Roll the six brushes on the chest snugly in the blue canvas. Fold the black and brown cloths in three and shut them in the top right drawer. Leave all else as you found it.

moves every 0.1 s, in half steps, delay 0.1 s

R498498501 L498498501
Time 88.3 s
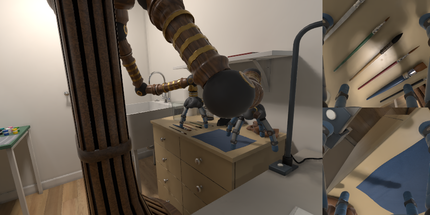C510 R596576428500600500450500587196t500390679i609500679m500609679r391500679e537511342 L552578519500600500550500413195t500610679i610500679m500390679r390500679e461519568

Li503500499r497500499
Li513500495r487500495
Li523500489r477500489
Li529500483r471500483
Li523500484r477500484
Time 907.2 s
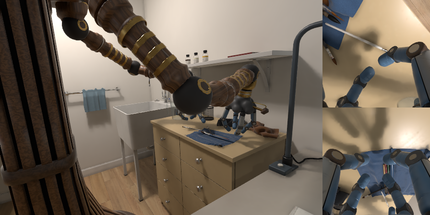C510 R591569448491597522404486525044t500468679i532500679m500531679r468500679e520513363 L545571512501600499408500461017t500519663i646500658m500482663r355500657e455476558

R500478477501500498500e505494485 L536498477502528501500
R501480475501500496500e503496482 L538500476500530500500
R502480473 L540500476499530498500
R502482471499502498500 L541500474501528498500
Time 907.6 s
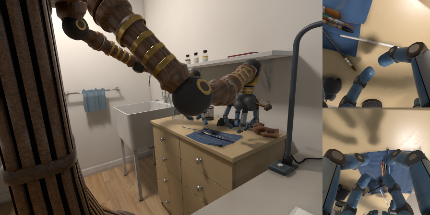C510 R592565443493597522404488525044t500468679i532500679m500531679r468500679e519513358 L553571506500600500401500483017t500519663i646500658m500482663r355500657e464474551

R503482468499502498500 L541500474501528498500
R502484465501500498500 L540502476501530498500
R502486463501500498500 L537502480501528498500e540488457
R502488465 L530502482501526498500e537490461
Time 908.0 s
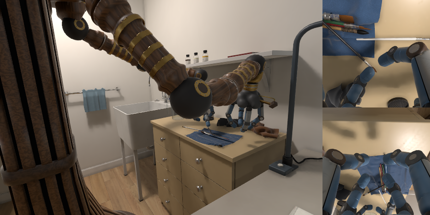C510 R594561434495597522404490526044t500468679i532500679m500531679r468500679e517513354 L564572500500600500400500508017t500519663i646500658m500482663r355500657e473472542

R502490465499500498500 L525504485499524498500e529496465
R503492470 L518510489498516499500
R502494473501500498500 L512512495500508500500
R500494479 L506514495
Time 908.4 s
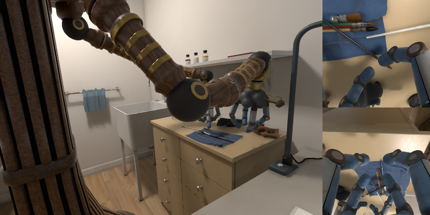C510 R595559427497597523404491526044t500468679i532500679m500531679r468500679e515514351 L569574498499600500402499521017t500519663i646500658m500482663r355500657e477471536

R500496485 L503514497
R500496494 L501508498
hold
L498498501501500498500
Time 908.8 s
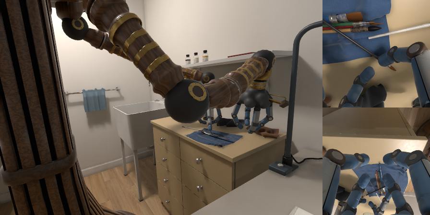C510 R595559425497597523404491526044t500468679i532500679m500531679r468500679e514514350 L570576497500600500402500521017t500519663i646500658m500482663r355500657e478472535

hold
R496498499
hold
hold
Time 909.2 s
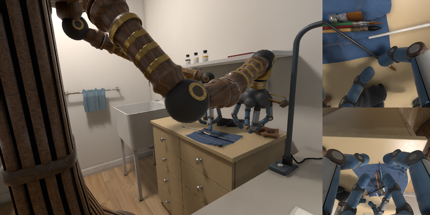C510 R595559425497597523404491526044t500468679i532500679m500531679r468500679e514514350 L570576497500600500402500521017t500519663i646500658m500482663r355500657e478472535

L496496501
hold
hold
hold
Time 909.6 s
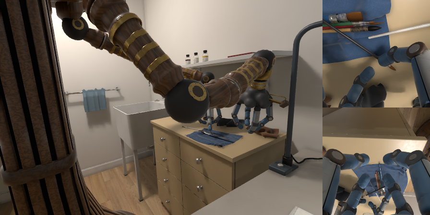C510 R595559425497597523404491526044t500468679i532500679m500531679r468500679e514514350 L570576497500600500402500521017t500519663i646500658m500482663r355500657e477472535

L498502499
L498506499
L499508498500502500500
L499512498
L498514499500502500500
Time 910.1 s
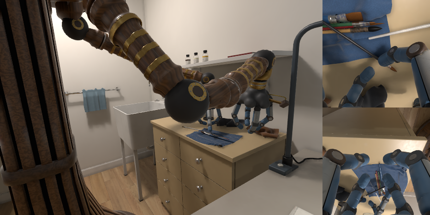C510 R595559425497597523404491526044t500468679i532500679m500531679r468500679e514514350 L570578497500600500402500522017t500519663i646500658m500482663r355500657e478473533

L498514499
L499514498501504498500
L499516498
L498514499
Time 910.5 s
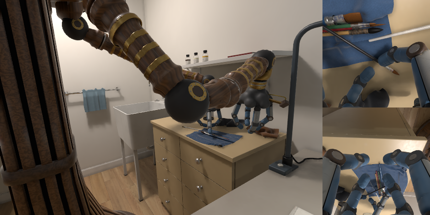C510 R595559425497597523404491526044t500468679i532500679m500531679r468500679e514514350 L570582496500600501403500524017t500519663i646500658m500482663r355500657e478475531

L498512501
L498510501
L496506501
L496502501
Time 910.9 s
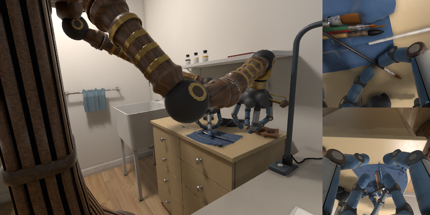C510 R595559425497597523404491526044t500468679i532500679m500531679r468500679e514514350 L571585496500600501403500524017t500519663i646500658m500482663r355500657e478476530

hold
hold
hold
L497496495
L495496488498498499500
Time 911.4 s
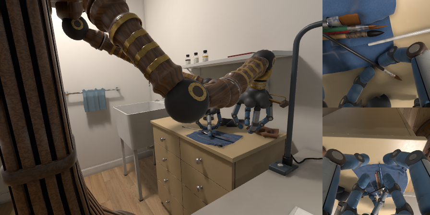C510 R595559425497597523404491526044t500468679i532500679m500531679r468500679e514514350 L570585496500600501403500524017t500519663i646500658m500482663r355500657e478476530

L494496484498496499500
L493496481500494500500
L494496479500494500500
L494496479500494500500e510496486
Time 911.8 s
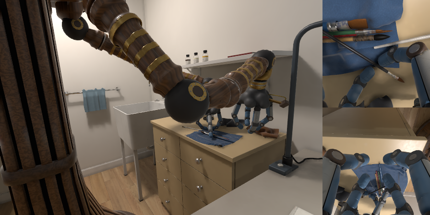C510 R595559425497597523404491526044t500468679i532500679m500531679r468500679e514514350 L570584493501600500402501521017t500519663i646500658m500482663r355500657e478477529

L493496481500496500500
L496496486500498500500
L496496493500498500500
hold
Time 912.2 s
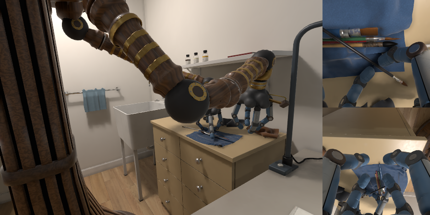C510 R595559425497597523404491526044t500468679i532500679m500531679r468500679e514514350 L569584489500600500402500518017t500519663i646500658m500482663r355500657e479476528

hold
hold
Lt500497500m500502501
Lt500495500m500505501
Lt500495500m500505500
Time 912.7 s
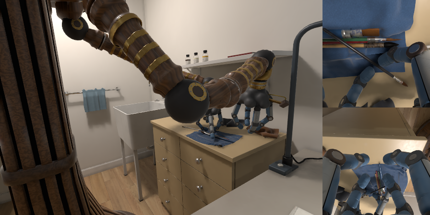C510 R595559425497597523404491526044t500468679i532500679m500531679r468500679e514514350 L569584489500600500402500518015t500517663i646500658m500483663r355500657e479476528

Lt500495500m500506500
Lt500495500m500506500
Lt500495500m500506500
Lt500495500m500506499
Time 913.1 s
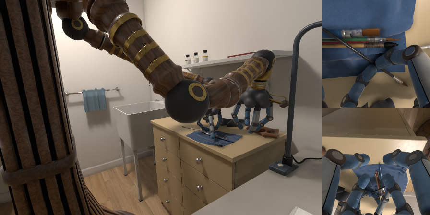C510 R595559425497597523404491526044t500468679i532500679m500531679r468500679e514514350 L569584489500600500402500518001t500510664i646500658m500490664r355500657e479476528

L498490501t500499498m500503497r501500501
L498484501t500498496i496500504m500506494r504500504
L498482501t500498496i492500507r507500506
L496480499t500495497i491500507m500506496r508500506
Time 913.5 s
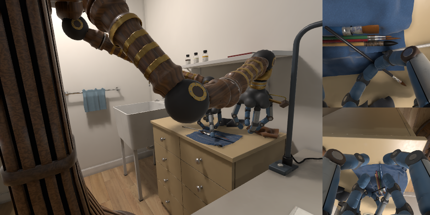C510 R595559425497597523404491526044t500468679i532500679m500531679r468500679e514514350 L569581489500600500402500518000t500510663i643500661m500491663r358500661e479475530

L496478499t500495498i492500507m500505497r508500506
L498480501i494500505r508500506
L498488501i492500505m500506496r508500505
Li495500503r508500505
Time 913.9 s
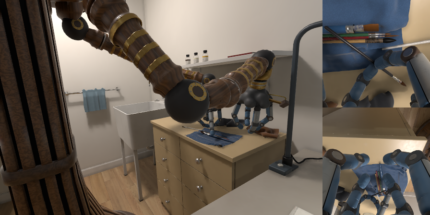C510 R595559425497597523404491526044t500468679i532500679m500531679r468500679e514514350 L569578489501600500402501518000t500509663i633500668m500491664r368500668e479474531

Li499500501r508500505
Lr507500504
Lr507500504
L497494497500496500500
